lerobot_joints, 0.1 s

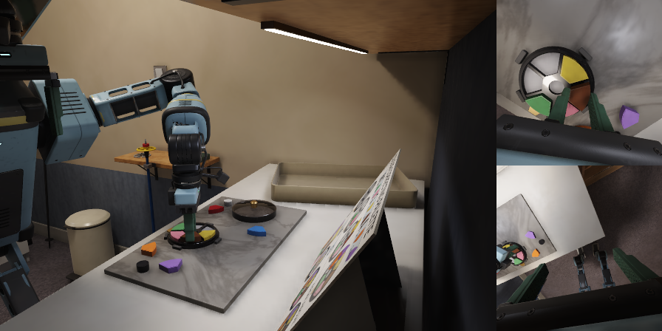R joints 154 5 -89 76 -59 101 -106, 464 27 1119, 0 0 -100, 0 -100 0, 110. L joints -21 117 36 117 96 -66 87, 442 365 824, 0 0 -100, 67 -74 0, 32. Torso joints 341. Base. Camera 1040 -140 1200, -61 75 -26, 78 63 -1
{"right_j1.pos": 154.5, "right_j2.pos": 5.3, "right_j3.pos": -89.4, "right_j4.pos": 75.9, "right_j5.pos": -58.7, "right_j6.pos": 100.8, "right_j7.pos": -106.1, "right_grip.pos": 100, "left_j1.pos": -20.6, "left_j2.pos": 116.6, "left_j3.pos": 36.0, "left_j4.pos": 117.2, "left_j5.pos": 95.9, "left_j6.pos": -65.9, "left_j7.pos": 87.1, "left_grip.pos": 29, "t1.pos": 341.0, "forward.pos": 0.0, "left.pos": 0.0, "turn_left.pos": 0.0}

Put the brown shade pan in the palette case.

{"right_j1.pos": 154.5, "right_j2.pos": 5.3, "right_j3.pos": -89.4, "right_j4.pos": 75.9, "right_j5.pos": -58.7, "right_j6.pos": 100.8, "right_j7.pos": -106.1, "right_grip.pos": 100, "left_j1.pos": -20.6, "left_j2.pos": 116.5, "left_j3.pos": 35.9, "left_j4.pos": 117.2, "left_j5.pos": 95.8, "left_j6.pos": -65.8, "left_j7.pos": 87.0, "left_grip.pos": 26, "t1.pos": 341.0, "forward.pos": -0.3, "left.pos": 0.1, "turn_left.pos": 0.0}
